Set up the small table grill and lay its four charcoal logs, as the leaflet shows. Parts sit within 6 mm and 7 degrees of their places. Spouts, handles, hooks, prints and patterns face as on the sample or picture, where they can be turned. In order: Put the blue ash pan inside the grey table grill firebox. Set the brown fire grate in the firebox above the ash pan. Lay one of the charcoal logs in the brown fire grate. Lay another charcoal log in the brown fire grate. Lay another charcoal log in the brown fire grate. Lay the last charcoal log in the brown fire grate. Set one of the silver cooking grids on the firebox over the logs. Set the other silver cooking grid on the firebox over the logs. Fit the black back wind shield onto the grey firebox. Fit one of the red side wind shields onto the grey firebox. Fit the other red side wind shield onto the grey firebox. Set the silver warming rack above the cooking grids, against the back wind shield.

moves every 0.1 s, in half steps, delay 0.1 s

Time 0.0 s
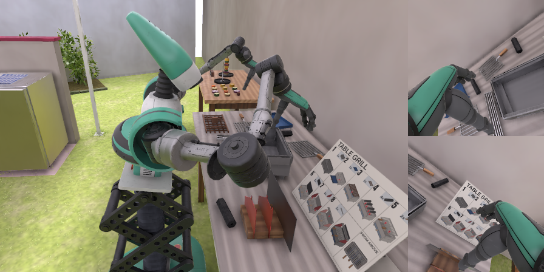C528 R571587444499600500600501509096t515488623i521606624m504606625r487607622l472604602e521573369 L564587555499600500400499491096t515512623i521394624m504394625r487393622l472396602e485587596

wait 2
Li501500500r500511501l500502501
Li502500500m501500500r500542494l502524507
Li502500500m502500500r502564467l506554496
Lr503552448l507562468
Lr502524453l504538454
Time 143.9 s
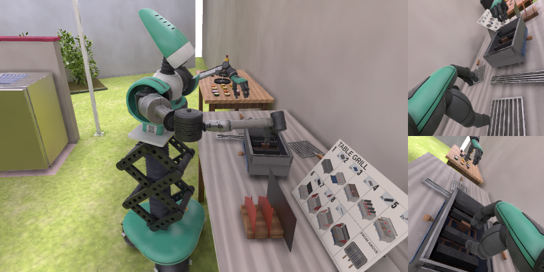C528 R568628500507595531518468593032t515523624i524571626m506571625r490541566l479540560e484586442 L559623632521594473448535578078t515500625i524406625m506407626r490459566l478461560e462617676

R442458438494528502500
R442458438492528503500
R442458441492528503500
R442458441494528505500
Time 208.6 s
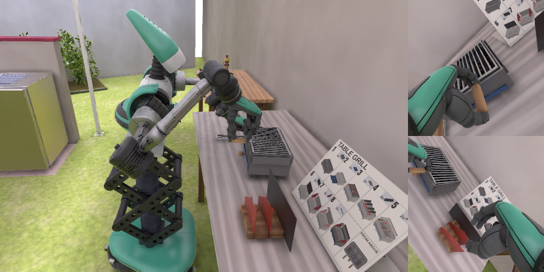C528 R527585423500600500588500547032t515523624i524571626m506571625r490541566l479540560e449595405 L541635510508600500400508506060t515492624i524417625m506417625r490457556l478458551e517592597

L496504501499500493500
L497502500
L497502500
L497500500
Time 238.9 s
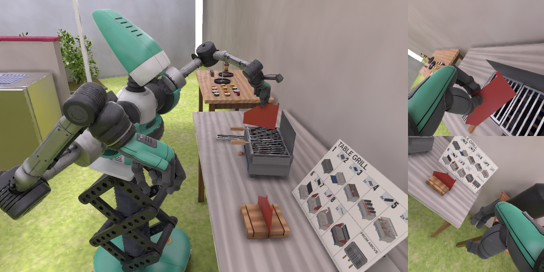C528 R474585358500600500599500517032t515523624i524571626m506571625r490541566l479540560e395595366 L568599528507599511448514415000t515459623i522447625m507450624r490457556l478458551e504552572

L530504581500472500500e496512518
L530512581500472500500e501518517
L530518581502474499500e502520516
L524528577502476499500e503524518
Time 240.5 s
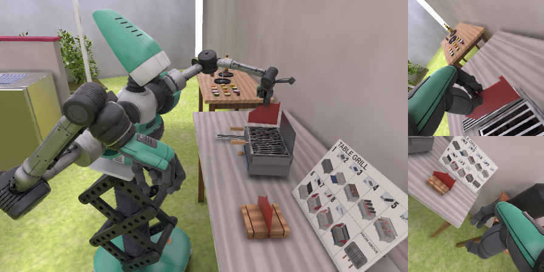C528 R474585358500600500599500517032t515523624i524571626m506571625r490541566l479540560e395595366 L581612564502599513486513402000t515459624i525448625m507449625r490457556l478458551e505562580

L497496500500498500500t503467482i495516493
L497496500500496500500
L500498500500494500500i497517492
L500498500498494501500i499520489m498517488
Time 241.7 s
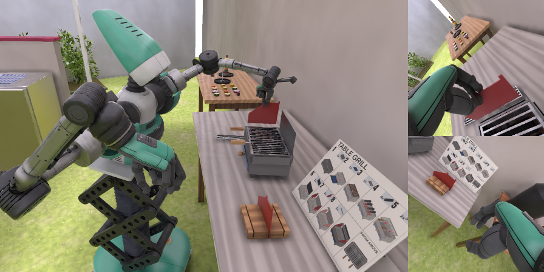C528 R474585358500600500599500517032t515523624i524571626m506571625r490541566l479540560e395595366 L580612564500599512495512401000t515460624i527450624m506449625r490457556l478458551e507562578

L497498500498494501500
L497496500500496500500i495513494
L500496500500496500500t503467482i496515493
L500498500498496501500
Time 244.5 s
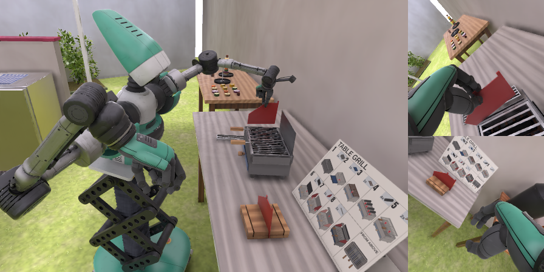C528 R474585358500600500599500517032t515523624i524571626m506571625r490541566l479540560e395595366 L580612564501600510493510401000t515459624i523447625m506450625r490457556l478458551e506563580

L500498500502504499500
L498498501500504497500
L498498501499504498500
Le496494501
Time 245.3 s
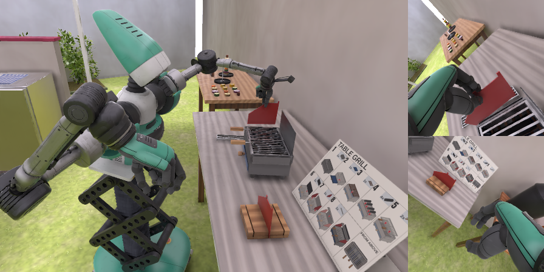C528 R474585358500600500599500517032t515523624i524571626m506571625r490541566l479540560e395595366 L580612564503600510489510401000t515459624i523447625m506450624r490457556l478458551e505562581

hold
L500498500500502500500
hold
L498498501500504500500
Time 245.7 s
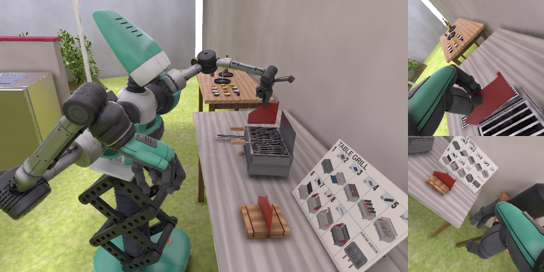C528 R474584358500600500599500517032t515523624i524571626m506571625r490541566l479540560e395595366 L580612564503600510488510401000t515459624i523447625m506450624r490457556l478458551e505562581

L498496501500504497500
L498496501500504497500
L500498500499506498500
L500498500500506500500
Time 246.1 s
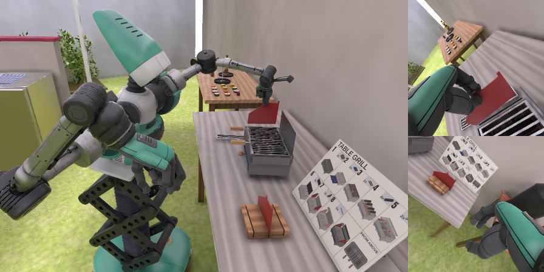C528 R474585358500600500599500517032t515523624i524571626m506571625r490541566l479540560e395595366 L580612564504599510485510402000t515459624i523447625m506450624r490457556l478458551e504562582

L500498500500506500500
L497498500499504498500
L497496500500504497500
L500496500500506497500
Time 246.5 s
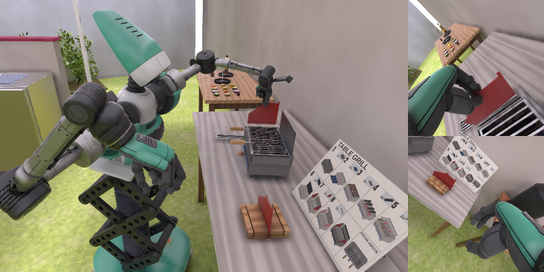C528 R474585358500600500599500517032t515523624i524571626m506571625r490541566l479540560e395595366 L580612564505599509481510402000t515459624i523447625m506450624r490457556l478458551e503563584

Lt501467482m499518488
L500498500500504500500
hold
L498498501500502500500
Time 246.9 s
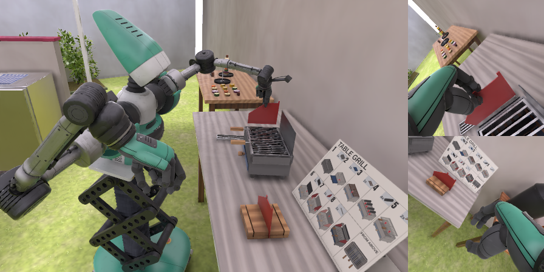C528 R474585358500600500599500517032t515523624i524571626m506571625r490541566l479540560e395595366 L581612564506599509478510403000t515459624i523447625m505450624r490457556l478458551e502563585

hold
hold
hold
L499500498
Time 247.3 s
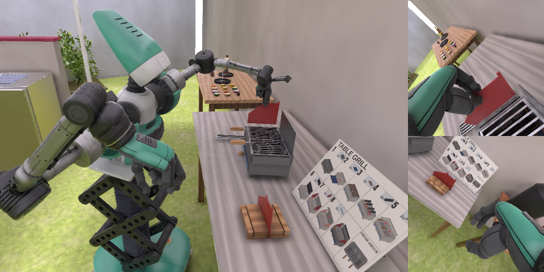C528 R474585358500600500599500517032t515523624i524571626m506571625r490541566l479540560e395595366 L580612564506599509477510403000t515459624i523447625m505450624r490457556l478458551e502563585

L499504498500500497500
L499508498
L499510498
L499510498
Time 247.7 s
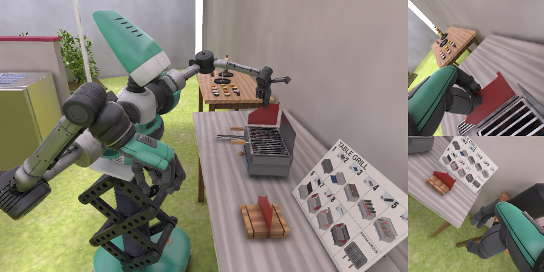C528 R474585358500600500599500517032t515523624i524571626m506571625r490541566l479540560e395595366 L580614564508599509477511403000t515459624i523447625m505450624r490457556l478458551e502564586

L499510498
L498510501
L499506498
L499502496
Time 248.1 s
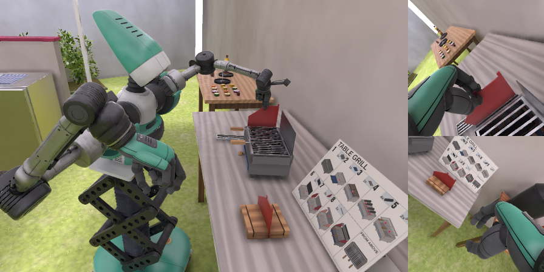C528 R474585358500600500599500517032t515523624i524571626m506571625r490541566l479540560e395595366 L580616564507599509477510403000t515459624i523447625m505450624r490457556l478458551e502564586

L498500491
L500498490
L500498490t500467482
L498500491
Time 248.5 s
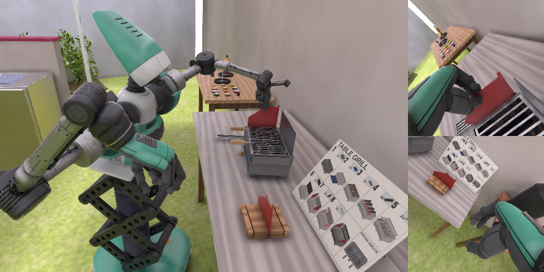C528 R474585358500600500599500517032t515523624i524571626m506571625r490541566l479540560e395595366 L580617562508599509477511403000t515459624i523447625m505450624r490457556l478458551e503565585

L498504494
L499506498
L500508500
L500510500e499494498
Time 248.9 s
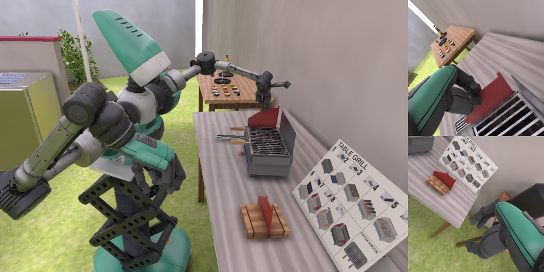C528 R474585358500600500599500517032t515523624i524571626m506571625r490541566l479540560e395595366 L580618561508599509477511403000t515459624i523447625m505450624r490457556l478458551e503565584

L498510501e498498501
L498506501e500504503
L498508504e500504503
L501508504
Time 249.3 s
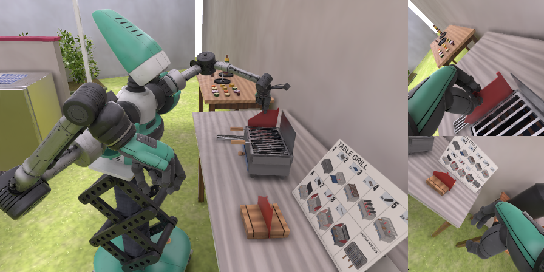C528 R474585358500600500599500517032t515523624i524571626m506571625r490541566l479540560e395595366 L580620562508599509477511403000t515459624i523447625m505450624r490457556l478458551e503565585

L500510503
L498510501
L499508498502500499500
L499508496
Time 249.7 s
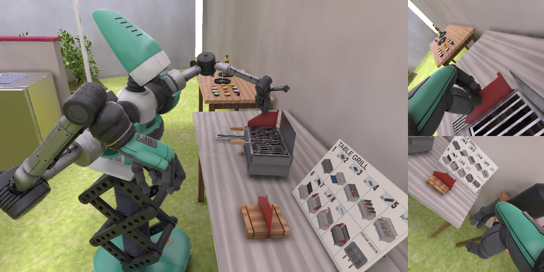C528 R474585358500600500599500517032t515523624i524571626m506571625r490541566l479540560e395595366 L580623562508599509478511403000t515459624i523447625m505450624r490457556l478458551e504566585

L499508496503500500500
L499506498
hold
hold
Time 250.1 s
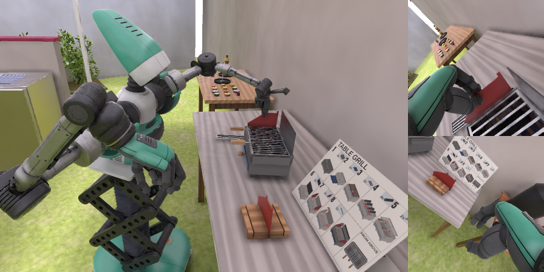C528 R474585358500600500599500517032t515523624i524571626m506571625r490541566l479540560e395595366 L580625562507599511478512403000t515459624i523447625m505450624r490457556l478458551e504566584

Lt500471485i497516493m499516490
Lt499486494i499507497m500508496
Lt500501500i501500500m499500500
Li501499500m500499500
L500500500t500501500i500498500m500498500
L500500500t500501500i500498500m500498500
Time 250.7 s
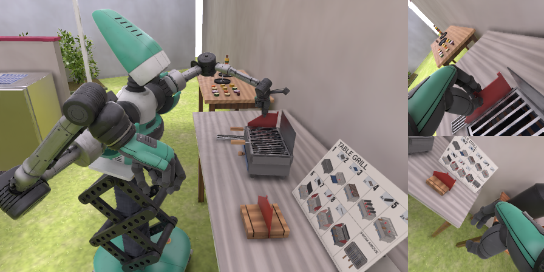C528 R474585358500600500599500517032t515523624i524571626m506571625r490541566l479540560e395595366 L580625562507599511478512403000t515462624i523446625m505449625r490457556l478458551e504566584

Lt499503500i500496500m499496500
Lt500510500i500491500m500489500r500502504l501502502
Lt500508500r500501504l501502503
Lr500502507l500502505
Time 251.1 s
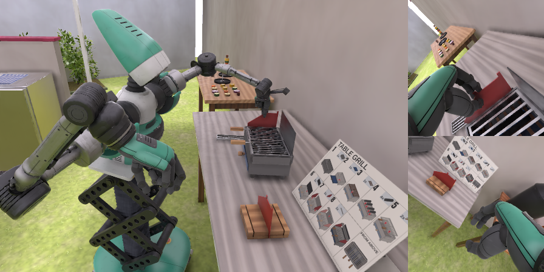C528 R474585358500600500599500517032t515523624i524571626m506571625r490541566l479540560e395595366 L580625562508599511478512403008t515465624i523441625m505444625r490458556l478459552e504566584

Lm501497500
Li501500500r500500504
Lr500500502l501500502
L500496500r500500502
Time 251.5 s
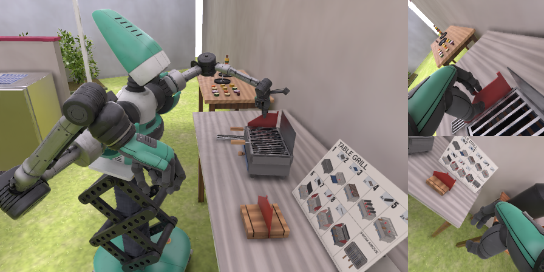C528 R474585358500600500599500517032t515523624i524571626m506571625r490541566l479540560e395595366 L580625562508599511478512403020t515471624i524436625m506436625r490459564l478461557e504566584

L500494500r500500502l501500502
L499484498l500500502
L498474497r500500501
L496462495
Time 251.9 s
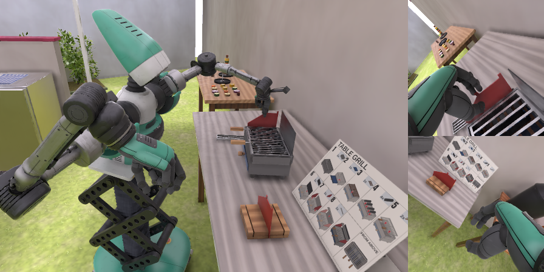C528 R474585358500600500599500517032t515523624i524571626m506571625r490541566l479540560e395595366 L580622561508599511477512403020t515471624i524436625m506436625r490459566l479461559e504566584

L495452496
L496456495
L498470497e496486495
L499484498e494490499
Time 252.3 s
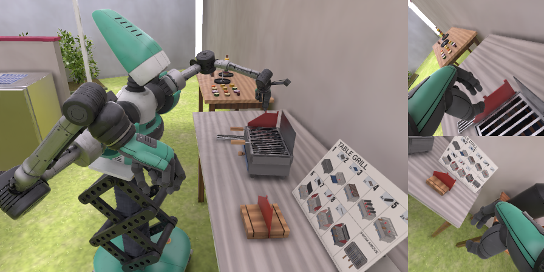C528 R474585358500600500599500517032t515523624i524571626m506571625r490541566l479540560e395595366 L579614560508599511477512403020t515471624i524436625m506436625r490460566l478461559e503563584

Le497496500
hold
L500498500
hold
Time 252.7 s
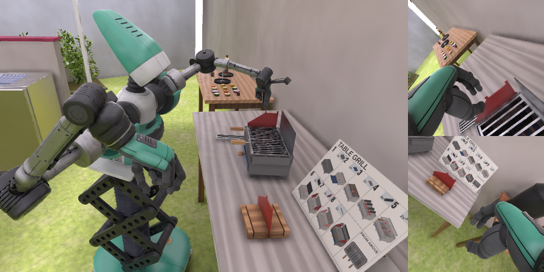C528 R474585358500600500599500517032t515523624i524571626m506571625r490541566l479540560e395595366 L579612560508599511477512403020t515471624i524436625m506436625r490460566l478461559e503562584

hold
L498494501
L500486500
L500476500
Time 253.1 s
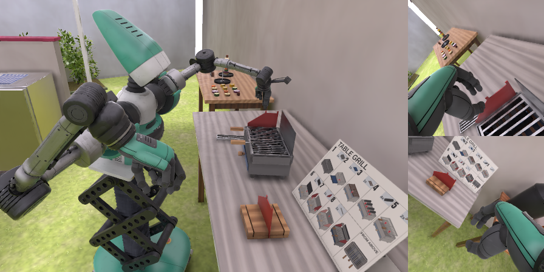C528 R474585358500600500599500517032t515523624i524571626m506571625r490541566l479540560e395595366 L579611560507599511477512403020t515471624i524436625m506436625r490460566l478461559e503562584

L500470500
L500468500
L500468500
L498476501
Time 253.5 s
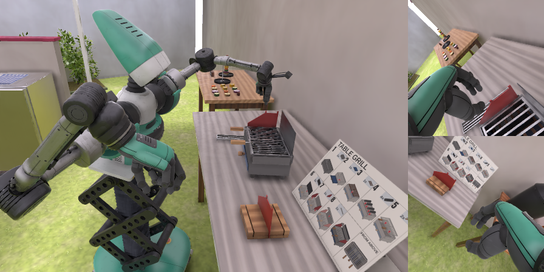C528 R474585358500600500599500517032t515523624i524571626m506571625r490541566l479540560e395595366 L579605560508599511477512403020t515471624i524436625m506436625r490460566l478461559e502560583

L498484501
hold
hold
hold
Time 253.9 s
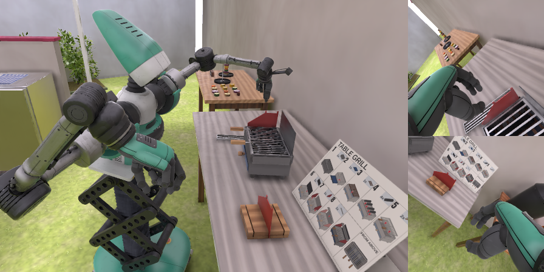C528 R474585358500600500599500517032t515523624i524571626m506571625r490541566l479540560e395595366 L579602561507599511477512403020t515471624i524436625m506436625r490460566l478461559e502560583

B502500497
B507501489
L502500499 B515503478
B524505467
B531506459
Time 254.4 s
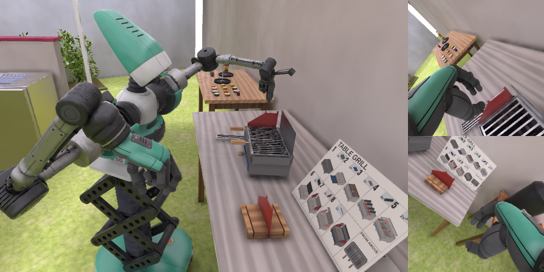C528 R472584357500600500599500513032t515523624i524571626m506571625r490541566l479540560e394595367 L583602555508599510474512404020t515471624i524436625m506436625r490460566l478461559e508560580

B535507453
B537508449
B537508448
B536507450
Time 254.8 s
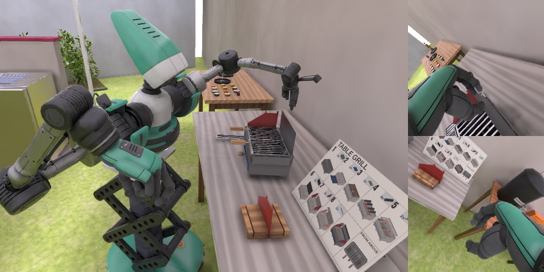C528 R469585349500600500600500500032t515523624i524571626m506571625r490541566l479540560e392595370 L607603531509599509461512409020t515471624i524436625m506436625r490460566l478461559e534560566

B532506455
B527505462
B520504472
B512503483
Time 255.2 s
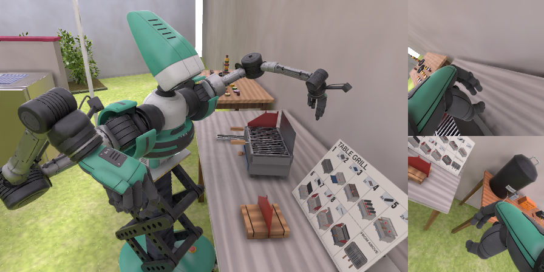C528 R464585343500600500599500486032t515523624i524571626m506571625r490541566l479540560e390595374 L625603504510599508449512415020t515471624i524436625m506436625r490460566l478461559e557559548

hold
hold
hold
hold
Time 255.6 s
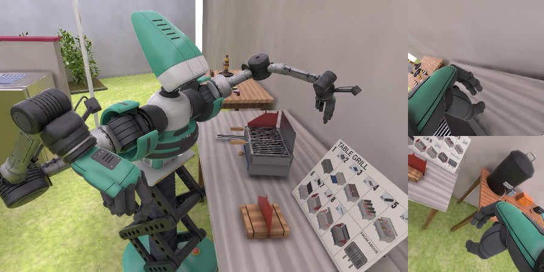C528 R462584342500600500599500483032t515523624i524571626m506571625r490541566l479540560e390595375 L628602498510599508447512416020t515471624i524436625m506436625r490460566l478461559e562559544

hold
hold
hold
hold
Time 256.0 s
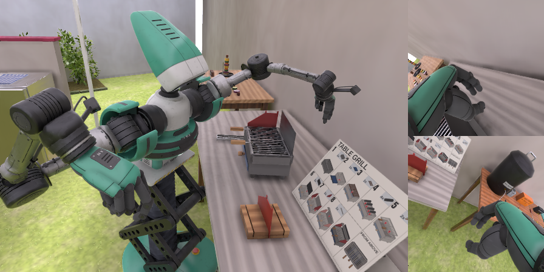C528 R462585341500600500599500483032t515523624i524571626m506571625r490541566l479540560e390595375 L628602498511599508447512416020t515471624i524436625m506436625r490460566l478461559e562560544

hold
hold
hold
L499500498501502502500
L496502495502506506500
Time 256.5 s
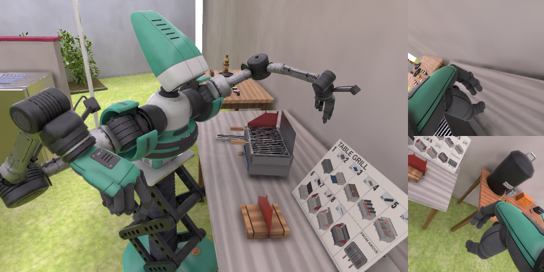C528 R462585342500600500599500483032t515523624i524571626m506571625r490541566l479540560e390595375 L628602498511599508447512416020t515471624i524436625m506436625r490460566l478461559e562560544

L491506489503510510500
L489510483504516515500
L486514478506522521500
L482516473507528525500
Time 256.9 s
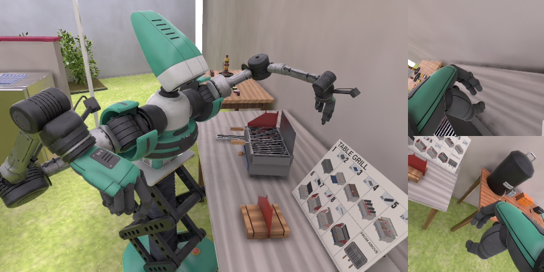C528 R462585342500600500599500483032t515523624i524571626m506571625r490541566l479540560e390595375 L626604496504599509440510421020t515471624i524436625m506436625r490460566l478461559e563560543

L477518470508534529500
L473520465507540535500
L469520463508544537500
L465520458508550539500e504496476
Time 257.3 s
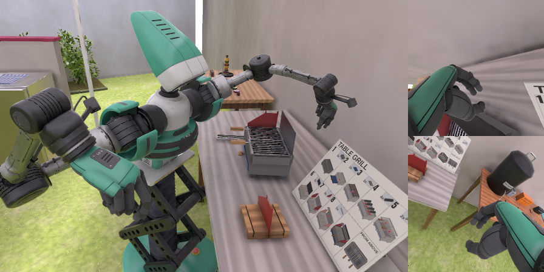C528 R462585342500600500599500483032t515523624i524571626m506571625r490541566l479540560e390595375 L620608489485598516421498438020t515471624i524436625m506436625r490460566l478461559e564560540

L461522457509554544500e505498474
L457522455507560545500e506502472
L453524453505564546500e506504472
L452520451504568548500e506502468
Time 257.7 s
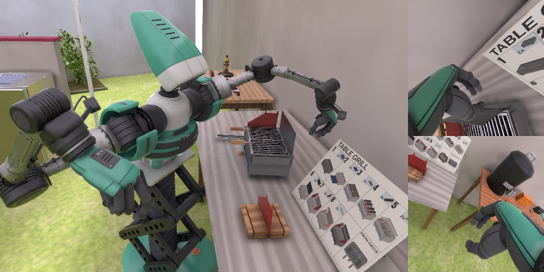C528 R462585342500600500599500483032t515523624i524571626m506571625r490541566l479540560e389595375 L611612481465588533408473473020t515471624i524436625m506436625r490460566l478461559e565560534

L451520452502574549500e507506467
L451520452499578548500e507510469
L449520451497578548500e506508465
L449518451492580549500e506510465
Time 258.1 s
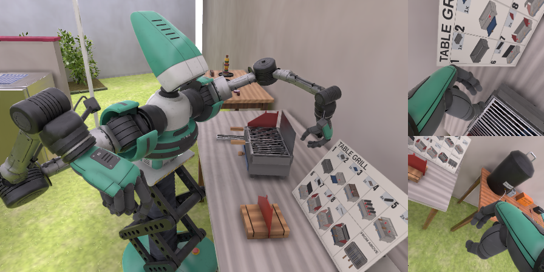C528 R462585342500600500599500483032t515523624i524571626m506571625r490541566l479540560e390595375 L600616471460573556422441520020t515471624i524436625m506436625r490460566l478461559e566561527

L448518452490584549500e505514471
L449518451487584545500e504514469
L451518450483582543500e503512465
L452520448479582542500e504518466
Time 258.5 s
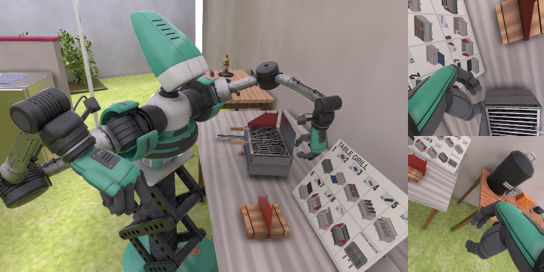C528 R462584342500600500599500483032t515523624i524571626m506571625r490541566l479540560e390595375 L590620461476565572472424559020t515471624i524436625m506436625r490460566l478461559e567564519

L452520448476580541500e501516469
L452518448472578539500e501516469
L452518448470574536500e501518472
L452516448468570534500e501518472
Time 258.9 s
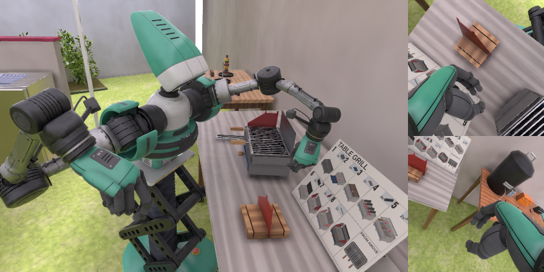C528 R462585342500600500599500483032t515523624i524571626m506571625r490541566l479540560e390595375 L580624449498573568535437569020t515471624i524436625m506436625r490460566l478461559e568567511

L454516450466566531500e501520472
L455512451465562530500e499516476
L455514454465556527500e499516476
L457510455466550524500e498516478
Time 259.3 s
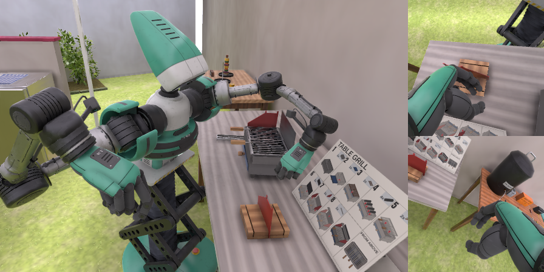C528 R462585342500600500599500483032t515523624i524571626m506571625r490541566l479540560e390595375 L570628437507589546579467552020t515471624i524436625m506436625r490460566l478461559e568571505

L460506458467544523500e497512480
L463506463470540520500e497516480
L467504467472534516500e496510485
L470504470475528514500e497512487
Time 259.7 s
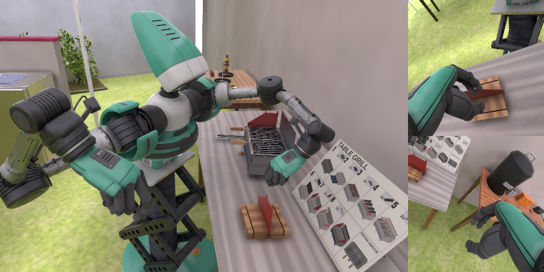C528 R462584342500600500599500483032t515523624i524571626m506571625r490541566l479540560e390595375 L561630427503598521596492527020t515471624i524436625m506436625r490460566l478461559e567574500

L474502477479522512500e500512490
L481502482483518511500e498506494
L485500487486512508500
L490500490491508505500
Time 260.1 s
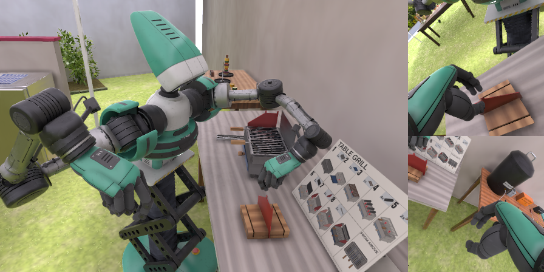C528 R462585342500600500599500483032t515523624i524571626m506571625r490541566l479540560e390595375 L555631421496600505599504510020t515471624i524436625m506436625r490460566l478461559e567576498

hold
hold
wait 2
L501498502
L502498503
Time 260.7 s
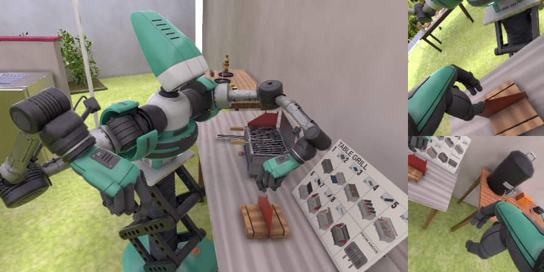C528 R462585342500600500599500483032t515523624i524571626m506571625r490541566l479540560e390595375 L554631420494600501600506506020t515471624i524436625m506436625r490460566l478461559e567577497

hold
hold
L498502501
L498510501
L498520504
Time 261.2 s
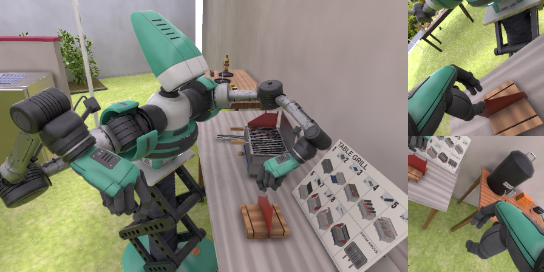C528 R462585342500600500599500483032t515523624i524571626m506571625r490541566l479540560e390595375 L554631420494600501600506506020t515471624i524436625m506436625r490460566l478461559e567577498

L498532504498500501500e506526505
L498540504e507534509
L500540503e505528506
L500534500e501516502
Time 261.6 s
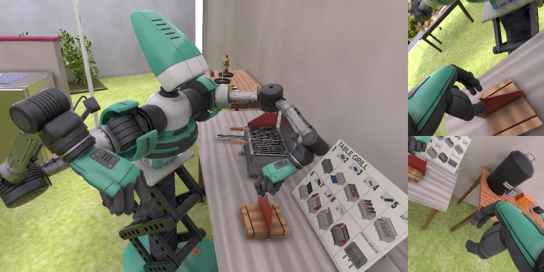C528 R462585342500600500599500483032t515523624i524571626m506571625r490541566l479540560e389595375 L553638421493600501600507506020t515471624i524436625m506436625r490460566l478461559e568581499

L500526500
L500520500499500498500
L500516500
L500510500
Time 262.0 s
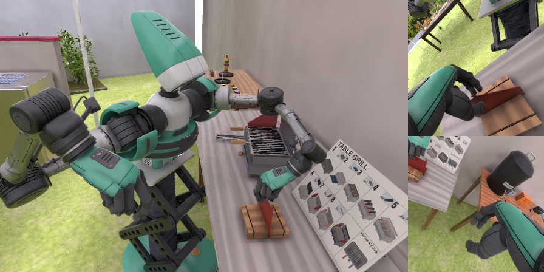C528 R462585342500600500599500483032t515523624i524571626m506571625r490541566l479540560e390595375 L554644421494600500600506506020t515471624i524436625m506436625r490460566l478461559e568584498

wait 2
L498498501
hold
Lt500498500i500503500m500502500
Lt500496500i500505500m500504500
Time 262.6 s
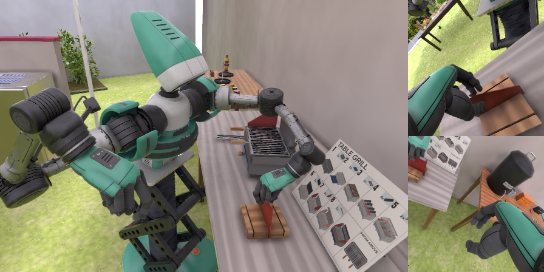C528 R462585342500600500599500483032t515523624i524571626m506571625r490541566l479540560e390595375 L553646421494600500600506506020t515471624i524436625m506436625r490460566l478461559e568585499

Lt500496500i500505500m500504500
Lt500496500i500505500m500504500
Lt500496500i500505500m500504500
Lt500496500i500505500m500504500
